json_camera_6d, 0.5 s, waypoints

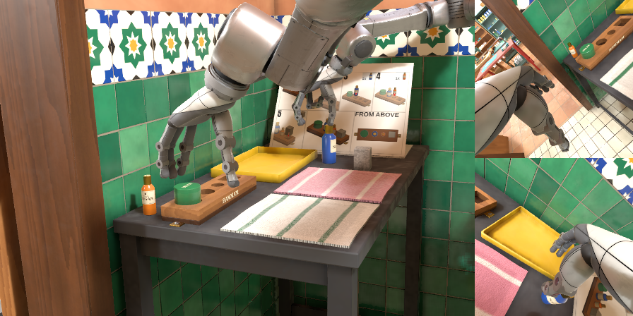R 213 -102 1479, 3 98 21, -90 -6 43, 63, tips 12 11 134, 26 91 135, 7 91 135, -11 44 71. L -50 24 854, 4 98 22, 79 10 -60, 104, tips 9 10 133, 25 -112 135, 6 -113 135, -11 -113 131. Base. Camera 1186, -4 -97 -22
{"right": {"position": [0.213, -0.102, 1.479], "rotation": [-0.436, 0.208, -0.876, -0.899, -0.064, 0.432], "gripper": 0.063, "thumb": [0.012, 0.011, 0.134], "index": [0.026, 0.091, 0.135], "middle": [0.007, 0.091, 0.135], "ring": [-0.011, 0.044, 0.071]}, "left": {"position": [-0.050, 0.024, 0.854], "rotation": [0.611, -0.197, 0.767, 0.790, 0.102, -0.604], "gripper": 0.104, "thumb": [0.009, 0.010, 0.133], "index": [0.025, -0.112, 0.135], "middle": [0.006, -0.113, 0.135], "ring": [-0.011, -0.113, 0.131]}, "base": [0.000, 0.000, 0.000]}

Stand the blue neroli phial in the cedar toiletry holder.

{"right": {"position": [0.261, -0.121, 1.533], "rotation": [-0.442, 0.213, -0.871, -0.896, -0.061, 0.440], "gripper": 0.064, "thumb": [0.012, 0.011, 0.134], "index": [0.026, 0.090, 0.135], "middle": [0.007, 0.090, 0.135], "ring": [-0.011, 0.043, 0.070]}, "left": {"position": [-0.050, 0.024, 0.854], "rotation": [0.611, -0.196, 0.767, 0.791, 0.101, -0.604], "gripper": 0.104, "thumb": [0.009, 0.010, 0.133], "index": [0.025, -0.112, 0.135], "middle": [0.006, -0.113, 0.135], "ring": [-0.011, -0.113, 0.131]}, "base": [0.000, 0.000, 0.000]}
